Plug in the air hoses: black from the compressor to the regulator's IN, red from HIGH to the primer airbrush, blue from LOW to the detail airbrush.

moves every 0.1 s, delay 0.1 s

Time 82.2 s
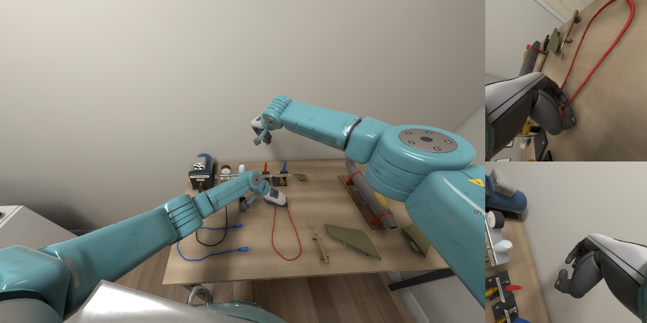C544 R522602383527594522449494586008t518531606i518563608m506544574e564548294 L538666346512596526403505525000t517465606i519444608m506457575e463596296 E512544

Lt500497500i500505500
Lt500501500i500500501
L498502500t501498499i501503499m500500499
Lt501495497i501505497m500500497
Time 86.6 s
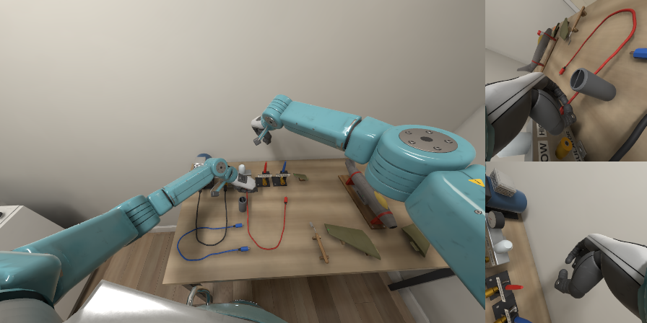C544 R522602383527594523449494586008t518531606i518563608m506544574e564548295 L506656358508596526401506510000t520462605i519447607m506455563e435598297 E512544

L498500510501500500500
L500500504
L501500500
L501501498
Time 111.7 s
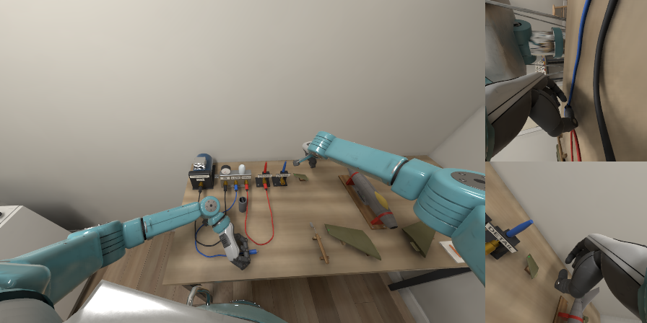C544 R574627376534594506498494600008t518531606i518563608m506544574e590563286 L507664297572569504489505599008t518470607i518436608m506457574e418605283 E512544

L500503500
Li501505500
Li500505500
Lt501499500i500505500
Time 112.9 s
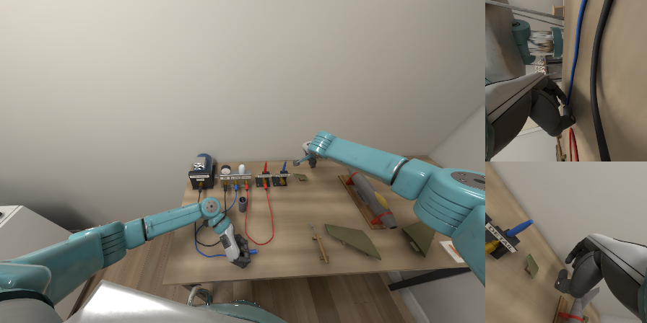C544 R574627376534594506498494600008t518531606i518563608m506544574e590563286 L507664297572569504489506599000t517464606i519445608m506456572e419605283 E512544

L500498502m500500497
L502488503500499501500m500500497
L509477505500494500500t501494497m500500497
L516469509500487500500t501496498i501505498m500500497
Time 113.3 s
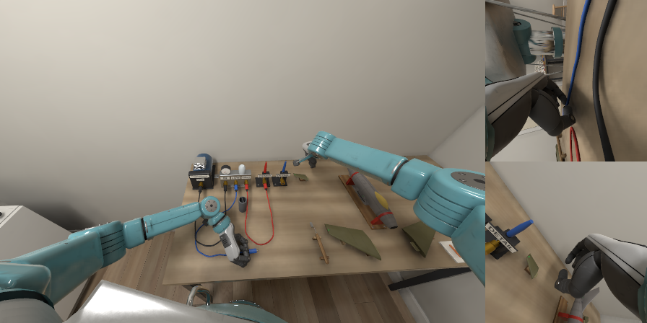C544 R574627376534594506498494600008t518531606i518563608m506544574e590563285 L508661297571570505488505599000t517464606i519445608m506456568e417604284 E512544

L523467511500481500500i501504498m500500497
L526469514500478500500t501497499m500499498
L527473515500476499500t501496498i501504497
L528476515500475499500t501495498i501505497m500499499
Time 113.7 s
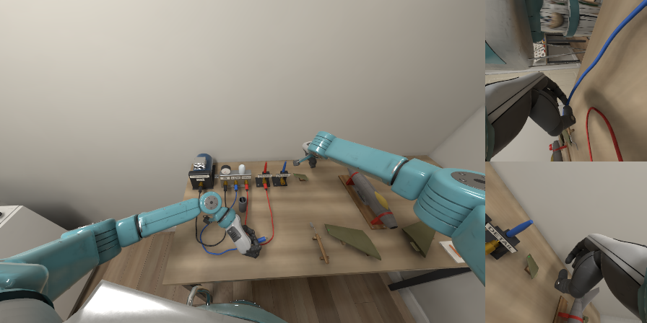C544 R574627376534594506498494600008t518531606i518563608m506544574e590563286 L517648303567570525461505592000t518464607i519445608m506456565e416603284 E512544

L528479516500474500500i501506497m500500499
L528482518500474500500t501494497m500500498
L528486520500474499500t501493496i501507496
L528490522500473499500
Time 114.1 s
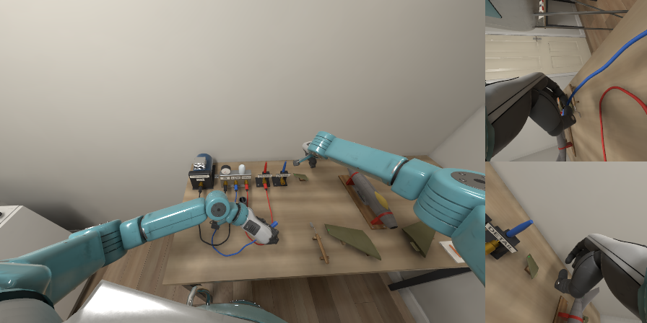C544 R574627376534594506498494600008t518531606i518563608m506544574e590563286 L528640312554570547430505572000t518464607i519446608m506455563e422606283 E512544

L527495524500473500500
L526499526500473500500
L525503528500473500500
L524506531500474500500
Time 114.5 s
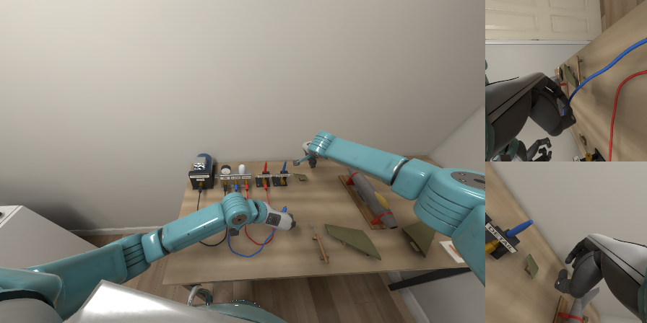C544 R574627376534594506498494600008t518531606i518563608m506544574e590563286 L539638323533569564409506541000t518464607i519446608m506455563e440614275 E512544

L522511533500475501500
L520517534500476501500e548497491
L515523534500479501500e535491506
L509528535500485500500e523486519
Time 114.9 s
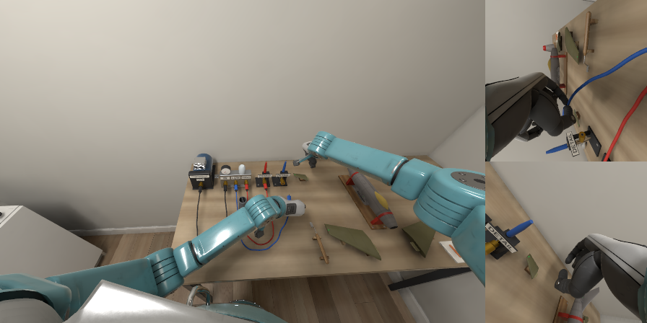C544 R574627376534594506498494600008t518531606i518563608m506544574e590563286 L548644339506569572400506503000t518464607i519446608m506455563e459613272 E512544

L504528535500491500500e515484526
L501524532e509482529
L499517526e506483527
L498511520e504485522
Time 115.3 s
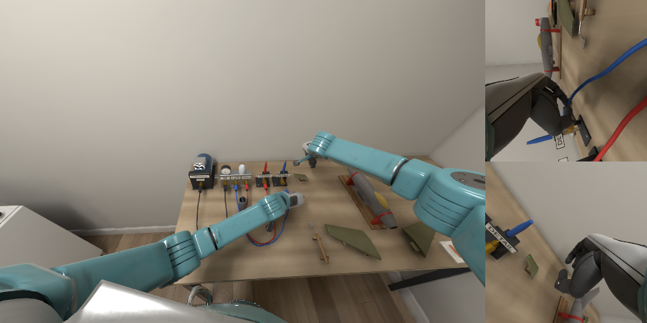C544 R574627376534594506498494600008t518531606i518563608m506544574e590563286 L549653351500569572400506495000t518464607i519446608m506455563e464606283 E512544

L499505513t501493497i501506496e503489514
L499502506t500496498i500504498e502495507
Lm500500501e500499502
Lm500500502
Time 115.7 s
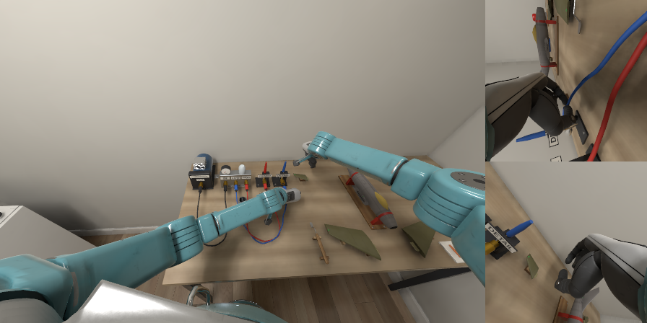C544 R574627376534594506498494600008t518531606i518563608m506544574e590563286 L549655355500569572400506495000t518464607i519446608m506455563e464603286 E512544

hold
Lm500500502
L500499503498499500500
L500498506497499500500e500492510
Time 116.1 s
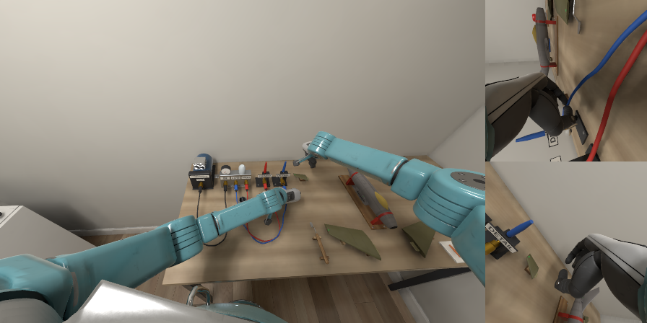C544 R574627376534594506498494600008t518531606i518563608m506544574e590563286 L548655356500570571400506495000t517465607i519446609m506456565e464603287 E512544

L500498507e500491511
L499500506e500493509
L499500506e500494507
L499500506e500495506
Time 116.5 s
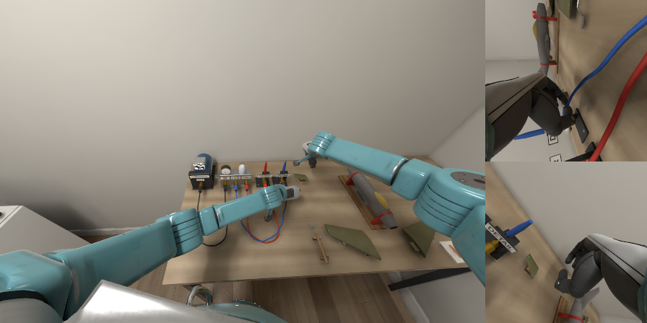C544 R574627376534594506498494600008t518531606i518563608m506544574e590563286 L548654358500571570400506494000t518465607i519446609m506456565e464600291 E512544

Le500496504
Lt500495498i501505497
Lt500494498m500500499
Lt500494497i501506496m500500498
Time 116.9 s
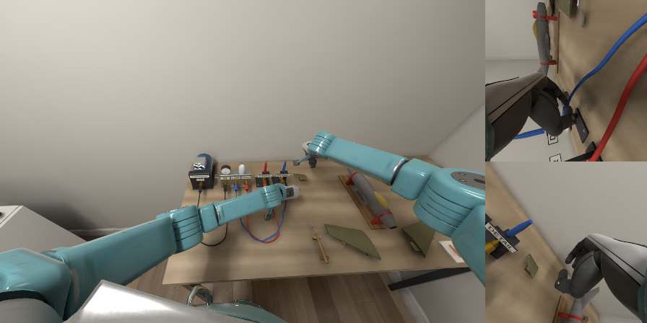C544 R574627376534594506498494600008t518531606i518563608m506544574e590563286 L548654359500571570400506494000t518464606i519446608m506456565e464599291 E512544

Lt500493497i501507496
L499499505500501500500t500489495i502510494
L498499507500503500500t501484491i503515490
L497499510500505500500t501483491
L496500512500506500500e496486516
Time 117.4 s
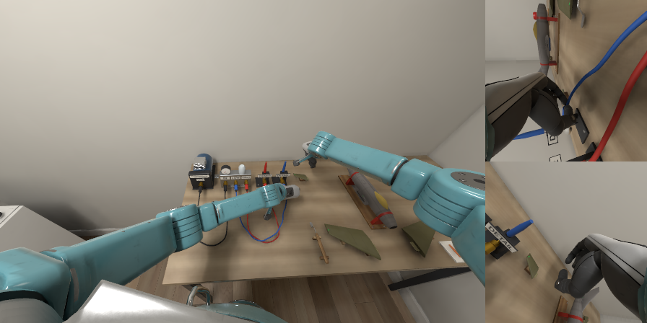C544 R574627376534594506498494600008t518531606i518563608m506544574e590563286 L548654359503572570400506498000t519464606i519446608m506456563e464598294 E512544

L496501512500505500500e497485516
L496501513500504500500
L496500514501504501500
L494499515501504501500
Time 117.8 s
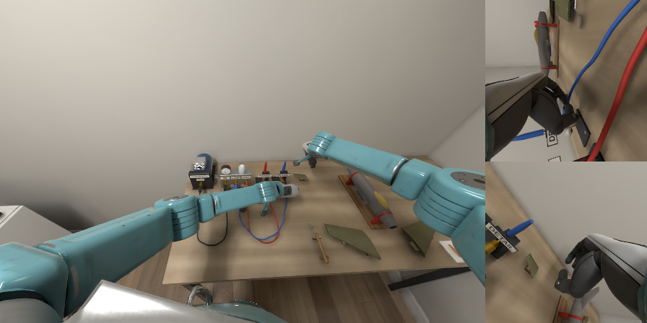C544 R574627376534594506498494600008t518531606i518563608m506544574e590563286 L549655361508572569400507505000t522462606i520446608m506456563e463594298 E512544

L493499516501503501500
hold
L495500510
L497500505
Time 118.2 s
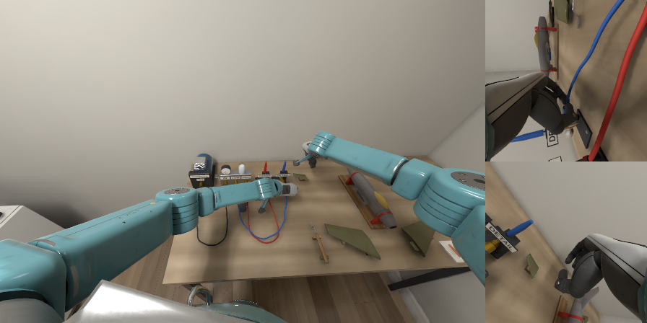C544 R574626376534594506498494600008t518531606i518563608m506544574e590563286 L549655362511572569401506509000t522462605i520446607m506456563e463592300 E512544

L499500501
L499501498
L500501497500500500500
hold
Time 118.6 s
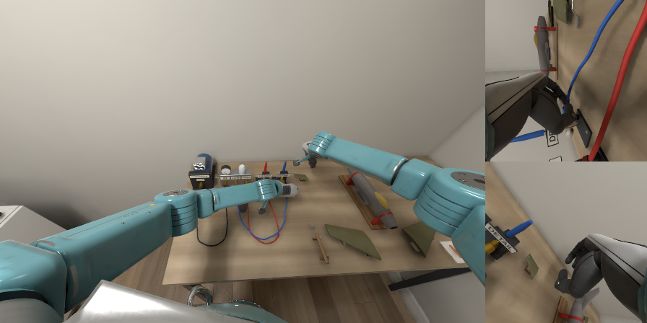C544 R574627376534594506498494600008t518531606i518563608m506544574e590563285 L548655360510571569401505509000t520461606i519446608m506456563e462593298 E512544

Lt499490494i502512493m500499499
Lt499489493i502513492
Lt500487492i503514491
R501499498 Li503515490
R504494491502499501500 L501499498t499491495i502509494m500500502
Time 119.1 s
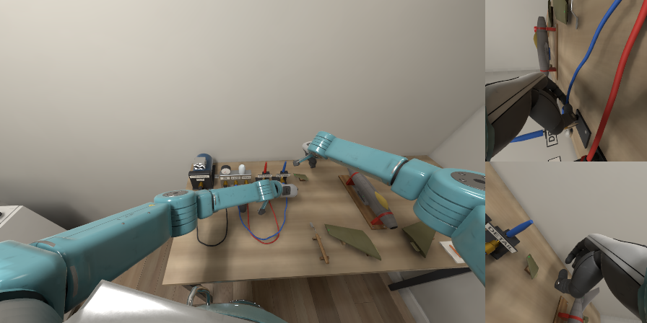C544 R574627375534594506498494600008t518531606i518563608m506544574e591563285 L549655360510572569401505509000t520462606i519446608m506455562e462593298 E512544

R507487483505497504500 L501499497t498500499i500499498m500502507
R511482475509495507500 L501499496t498507500i499491499m500502509
R513480470511493509500 L501497495t498508501i499490500m500500506
R513481467513492510500 L501487493t498508501i498492500m500500506
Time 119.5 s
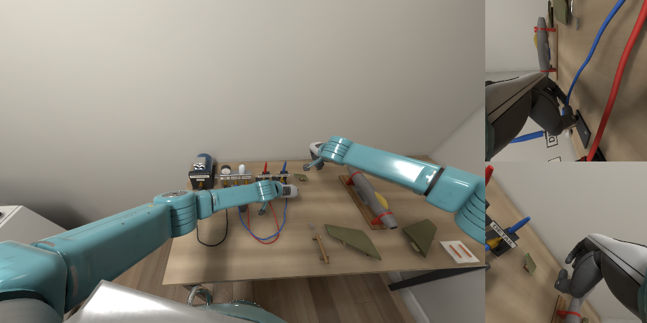C544 R578620367526595519492482598008t518531606i518563608m506544574e608561275 L549654359510571569401506509004t518467606i519439607m506456571e461594298 E512544

R513482468514492510500e544499454 L499476490t499504500i499497500
R513483468515492511500 L492467484t500501500
R513485468515491511500 L483462478499500500500t500503500i500497500
R513486467514491511500 L473461474498501500500t500505500i500495500
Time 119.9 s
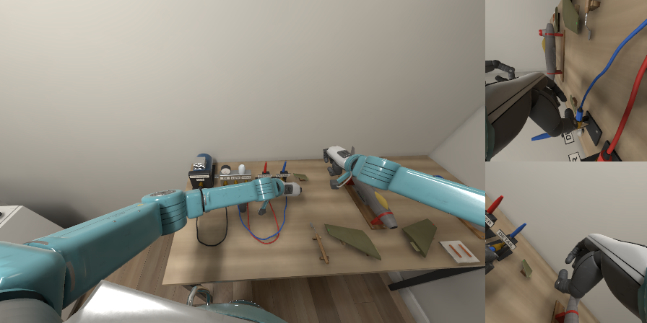C544 R583613354508591541485460591008t518531606i518563608m506544574e625562254 L545642353510572569401506509010t517471606i518435608m506457574e450594300 E512544

R514487467514492510500 L464463471497502500500i499495500
R514489468512493509500 L454471472496502501500
R513491469510493508500 L447479475495503501500
R510493475508495506500 L442487478494504501500
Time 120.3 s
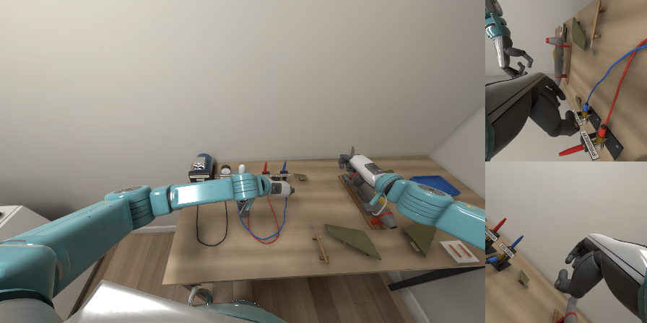C544 R588607341491582557482443580008t518531606i518563608m506544574e632564234 L528629341512575565401506512017t517475606i517430608m506457574e428592301 E512544

R507495481505497504500 L440492480494504501500
R504497490 L439496481494503502500
L438498482494503502500
R501501501500500500500 L438499483494503501500
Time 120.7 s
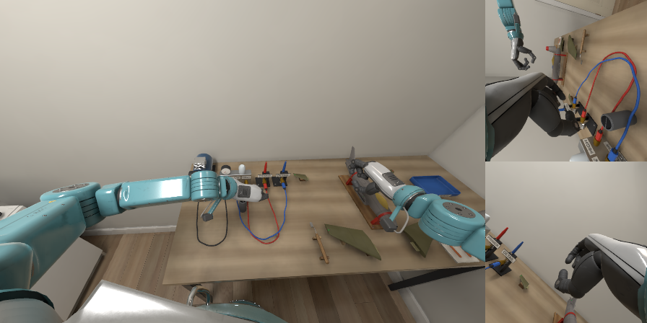C544 R589605336486579560482439577008t518531606i518563608m506544574e633564227 L503626332514580558401505516017t517475606i517430608m506457574e403583295 E512544

R500501501 L439500484494503501500
L445501486495503501500
L452501489496502500500
L463502492497501500500
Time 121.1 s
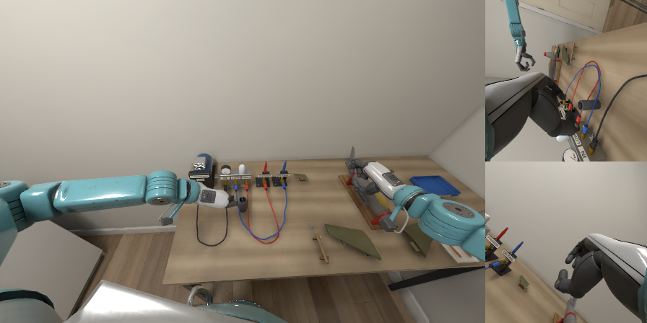C544 R589606336486579560482439577008t518531606i518563608m506544574e633564227 L480626326515584552402505520017t517475606i517430608m506457574e384569285 E512544

L473502494
L486501497
hold
hold
